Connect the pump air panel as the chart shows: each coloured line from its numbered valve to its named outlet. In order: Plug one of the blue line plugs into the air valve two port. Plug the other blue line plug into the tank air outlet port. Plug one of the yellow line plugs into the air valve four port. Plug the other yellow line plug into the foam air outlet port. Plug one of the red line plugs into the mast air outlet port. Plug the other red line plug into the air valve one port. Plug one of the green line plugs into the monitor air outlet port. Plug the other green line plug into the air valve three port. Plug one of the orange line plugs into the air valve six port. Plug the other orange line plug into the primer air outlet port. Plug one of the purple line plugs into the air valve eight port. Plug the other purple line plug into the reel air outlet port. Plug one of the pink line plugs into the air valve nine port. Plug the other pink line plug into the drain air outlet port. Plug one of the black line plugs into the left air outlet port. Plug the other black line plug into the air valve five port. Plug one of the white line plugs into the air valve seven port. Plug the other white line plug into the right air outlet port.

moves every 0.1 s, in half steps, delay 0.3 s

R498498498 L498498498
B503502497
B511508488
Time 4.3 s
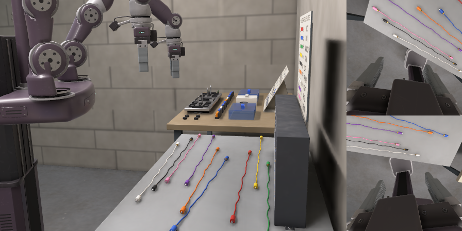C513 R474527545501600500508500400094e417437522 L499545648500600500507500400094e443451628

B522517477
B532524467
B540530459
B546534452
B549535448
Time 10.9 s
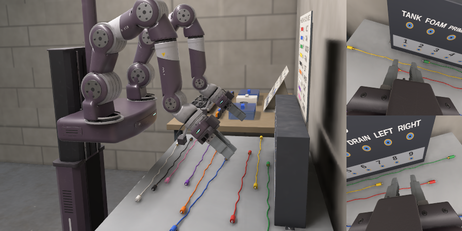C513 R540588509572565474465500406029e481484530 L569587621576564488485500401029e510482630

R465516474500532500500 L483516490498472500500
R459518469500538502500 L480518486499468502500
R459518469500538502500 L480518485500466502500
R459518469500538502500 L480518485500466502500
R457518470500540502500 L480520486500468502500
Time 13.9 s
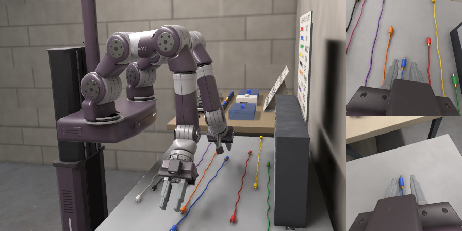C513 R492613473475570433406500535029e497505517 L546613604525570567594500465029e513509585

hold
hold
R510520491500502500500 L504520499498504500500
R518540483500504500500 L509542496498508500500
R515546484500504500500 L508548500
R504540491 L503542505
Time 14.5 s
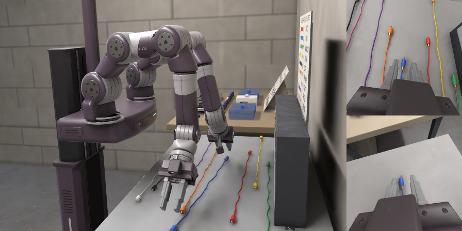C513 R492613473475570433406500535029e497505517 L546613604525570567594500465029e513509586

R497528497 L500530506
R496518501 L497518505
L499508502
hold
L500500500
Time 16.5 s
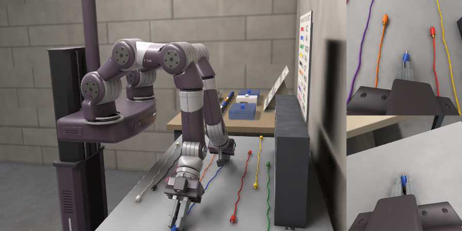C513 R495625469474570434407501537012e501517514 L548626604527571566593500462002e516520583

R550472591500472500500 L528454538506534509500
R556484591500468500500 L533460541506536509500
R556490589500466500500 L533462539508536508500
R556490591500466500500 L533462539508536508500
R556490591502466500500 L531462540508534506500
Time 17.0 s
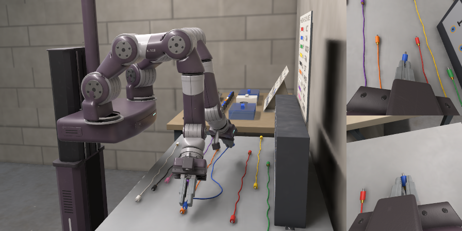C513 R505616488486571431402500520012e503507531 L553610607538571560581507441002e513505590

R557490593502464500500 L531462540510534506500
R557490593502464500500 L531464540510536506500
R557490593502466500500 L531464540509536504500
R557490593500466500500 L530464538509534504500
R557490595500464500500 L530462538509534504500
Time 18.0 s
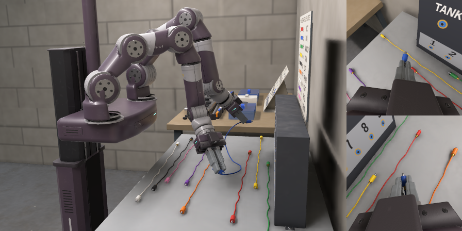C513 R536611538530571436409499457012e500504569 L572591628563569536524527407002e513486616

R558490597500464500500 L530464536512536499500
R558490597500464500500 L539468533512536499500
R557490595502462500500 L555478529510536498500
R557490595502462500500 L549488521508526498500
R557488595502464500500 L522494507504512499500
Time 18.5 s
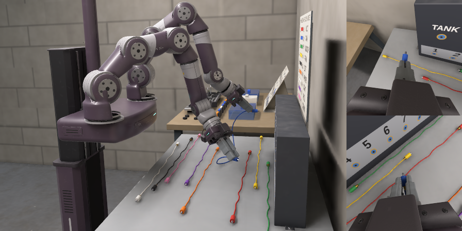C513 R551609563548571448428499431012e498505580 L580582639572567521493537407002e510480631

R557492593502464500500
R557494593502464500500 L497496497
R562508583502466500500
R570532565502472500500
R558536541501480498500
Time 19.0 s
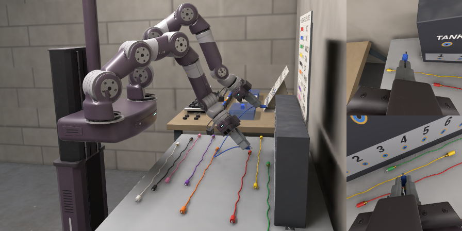C513 R567607589562571467454499411012e498509586 L590579644575565510475542413002e511480638

R529516517
hold
R496494501502498500500
hold
hold
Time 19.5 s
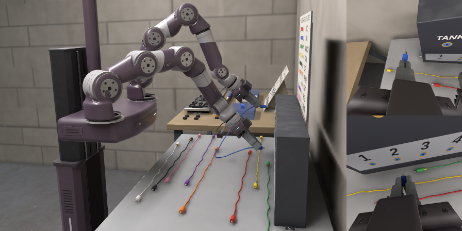C513 R582613603567571480473499404012e502522589 L590579644575565510476542412002e511480638

hold
hold
R497496497 L495498495
hold
hold
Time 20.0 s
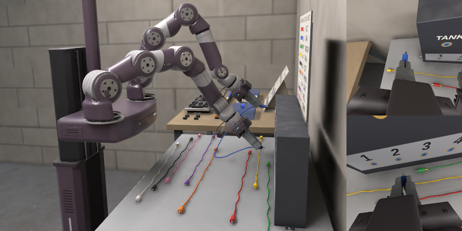C513 R582612604567571481474499404012e502521589 L590579644575565510476542412002e511480638

hold
hold
hold
L478510518494488500500
L464524538486474501500
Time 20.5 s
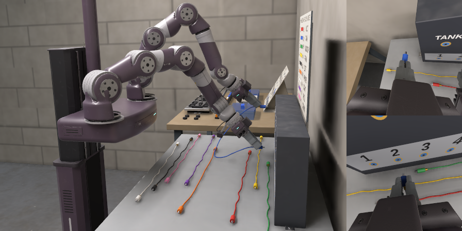C513 R582612604568571481474499404012e502521588 L589579643575565510476542412002e511480637

L473538542484468502500
L491548537484468502500
L503552534484468500500
L506550532483468498500
L504550532483468498500
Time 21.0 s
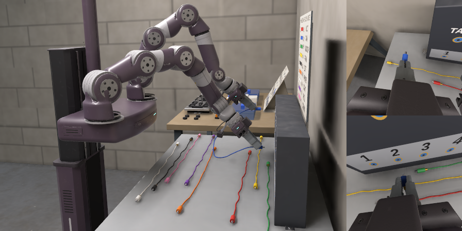C513 R582612604568571481474499404012e502521588 L585584650573567516489534407002e513482639

L502550532483468496500
L500550533484468494500
L502552532484468494500
L502558531484468494500
L502566531484470494500
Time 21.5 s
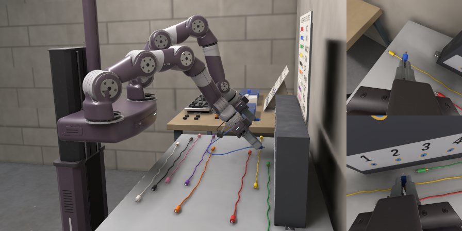C513 R582612604568571481474500404012e502521588 L587599659567570526518518403002e522494642

L502580526488476493500
L501586518492482494500
L498556507497490497500
hold
L495498497500500500500
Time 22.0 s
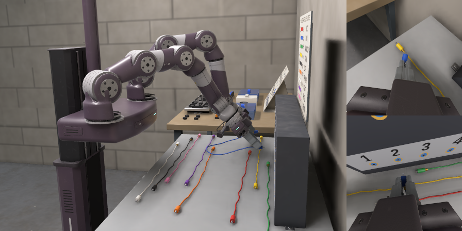C513 R582612604568571481474500404012e502521588 L588617668562571534545502411002e531510646

hold
hold
hold
L500496498
hold
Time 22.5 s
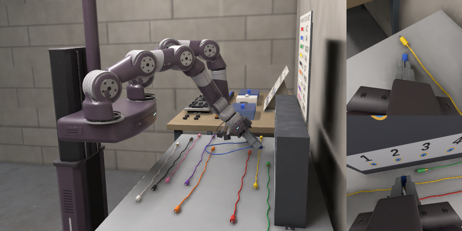C513 R582612603568571481474499404012e502521588 L588625669562570535549500413002e533517647

hold
hold
L498498499500500500527
hold
hold
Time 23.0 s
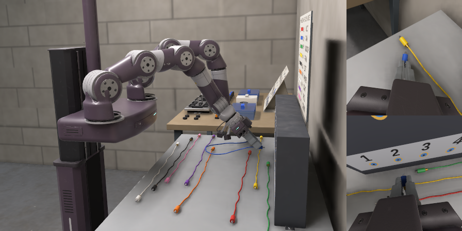C513 R582612604568571481474499404012e502521588 L588625669562570535549500413002e533517647

hold
L498494499
L493476496
L486452493
L485440489
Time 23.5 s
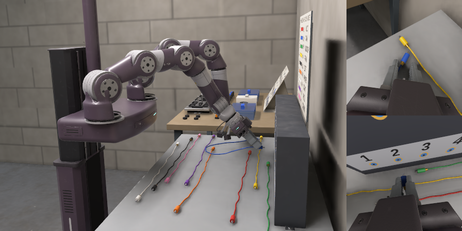C513 R582612604568571481474499404012e502521588 L588625669562570535549500413029e533517647

L485442489498500500500
L490462494
hold
hold
hold
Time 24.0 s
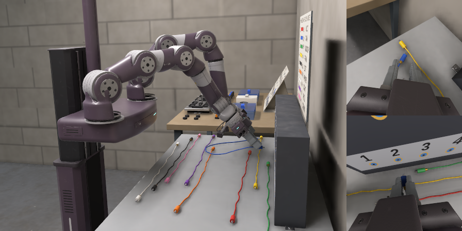C513 R582612603568571481474499404012e502521588 L585614667562571535549500413029e529506645

L497496497
R497498497
R499498494 L499496494 B499502500
R500498492 L502498491 B498503500
R501498489 L502498491 B497504500
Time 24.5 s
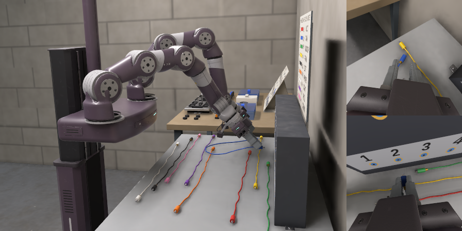C513 R582612604567571481474499404012e502521588 L585612667561571535549500413029e528505645

R501498487 L501498487 B496506500
R502498483 L502498483 B495507499
R503498481 L504498483 B494508499
R505498478 L505498480 B493509500
R507496478 L507496478 B493510500
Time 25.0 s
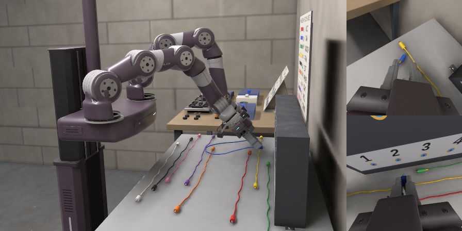C513 R582612604568571481474500404012e502521589 L585612667561571535549500413029e528505645

R508496475 L506496476 B493510500
R508498473 L508498473 B492511499
R507498471 L509498471 B491512499
R507496471 L509496471 B491513499
R508496473 L507496471 B491513500
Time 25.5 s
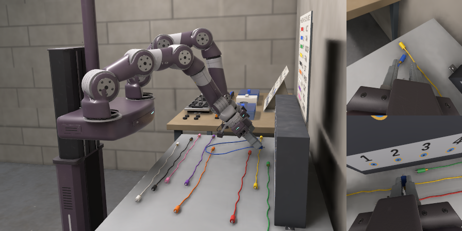C513 R582612603567571481473499404012e502520592 L585612667561571535549500413029e527505647

R509498471 L509498471 B490513500
R510498466 L510498468 B490513499
R509498469 L509496469 B490513499
R508498469 L508498469 B490513500
R509498471 L509498471 B491513500
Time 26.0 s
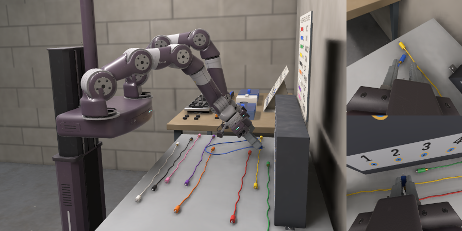C513 R582612604567571481473499404012e500520595 L585612667561571535549500413029e525506649

R509498471 L509498471500498500500 B491513499
R509498471500498500500 L509498471 B491513499
R508498473 L508496473 B491512499
R506496476 L506496476 B492511500
R504498476 L506498476 B493510500
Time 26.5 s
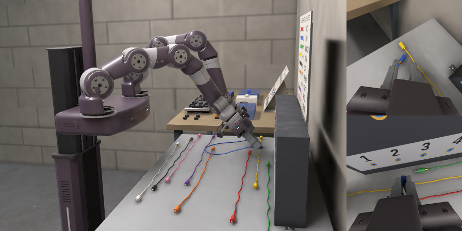C513 R582612603567571481473499404012e499520598 L585612667561571535549500413029e522507651

R505498478 L507498478 B494509499
R505498480 L505498480 B494508499
R504498482 L504496482 B494508500
R502496485 L503496487 B495507500
R501496489 L501496489 B497505500
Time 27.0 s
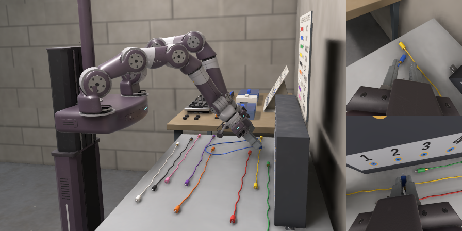C513 R582612603567571481474499404012e498520600 L585612667561571535549500413029e520508653

R502498491 L499498490 B498503500
R500500492 L500498492 B498502500
hold
hold
hold
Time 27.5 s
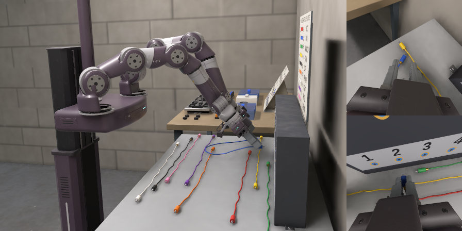C513 R582612604567571481473499404012e498520602 L585612667561571535549500413029e519509655

R498498499
hold
L498498499
hold
hold
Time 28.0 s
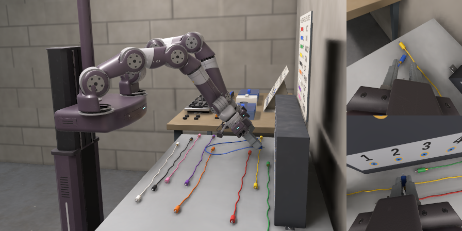C513 R582612604567571481473499404012e497520602 L585612667561571535549500413029e519509655

L502506501500514500500
L507514504500530500500
L508518506499534498500
L508518506499534498500
L505518505500536500500
L505520503500534500500
L505528503499522498500
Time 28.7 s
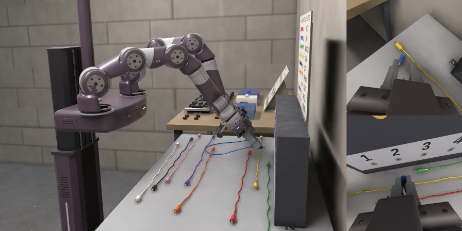C513 R582612604567571481474499404012e497520602 L587615668566571524534500406029e519511659

L504534501
L504528499
L499516498500500500500
L498506499
L498500499
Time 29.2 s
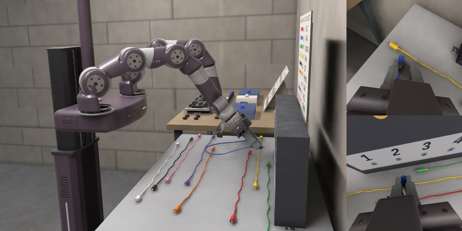C513 R582612604567571481474499404012e497520602 L589623669570571509512500401029e522517667

hold
hold
L498498499
L498500499
hold
hold
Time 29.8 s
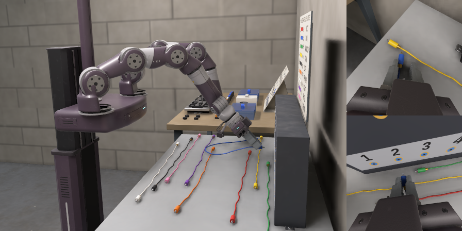C513 R582612604567571481473499404012e497520602 L589626669570571509512500401029e522520667

L498500499500500500471
hold
hold
hold
R494496500 L492478494502502499500
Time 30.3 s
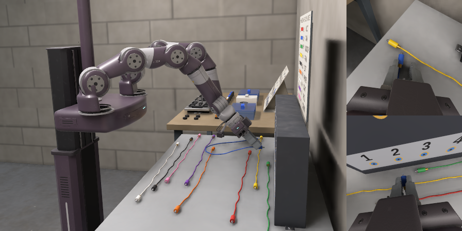C513 R582612604567571481473499404012e497520602 L589626669570570509512500401014e522520667

R486492502 L481438482504506501500
R478486504 L475408467507512502500
R476484504 L478400456511516501500
R482484503 L488402447515520500500
R494486500501500498500 L495404441516522500500
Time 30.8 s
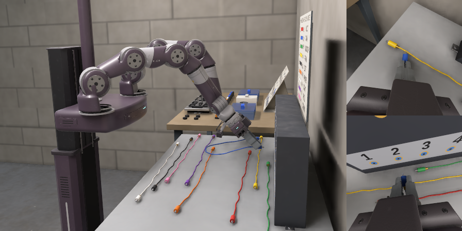C513 R581612604567571481474499404012e497519602 L587620667570571508510501401002e520514666

R503494495 L498408438516524500500
R511504493 L500408438516524500500
R513510495 L510412435516524498500
R514514496 L525420429516526498500
R510508497 L526444441512520497500
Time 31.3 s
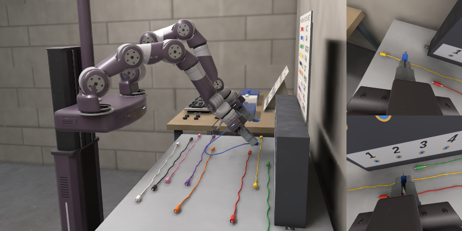C513 R578609604568571481474500404012e495515602 L584595654571570504491514401002e509494659

R503504497 L513474470506510498500
hold
hold
hold
hold
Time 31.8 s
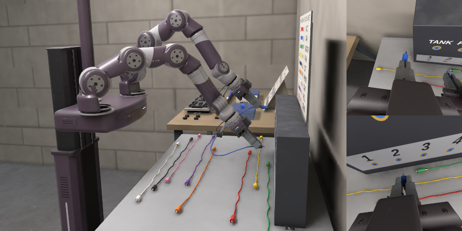C513 R582612604568571481474500404012e497519602 L589579639572569500474526407002e504486654

hold
L496498501
R496498499
hold
L498498501
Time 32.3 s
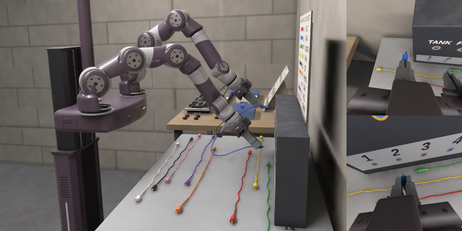C513 R581612604568571481474500404012e497519602 L589579639572569499474526407002e504485654

hold
hold
L478510520496486499500
L464526543490474501500
L473538548490468501500
L491548544490468501500
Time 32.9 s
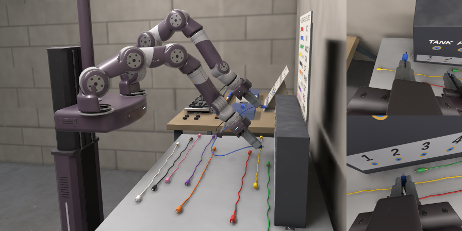C513 R581612604568571481474500404012e497519602 L589579640572569499474526407002e504485654

L502554541490468501500
L504554540490468501500
L504552538489468499500
L502552539491466496500
L502552539491466496500
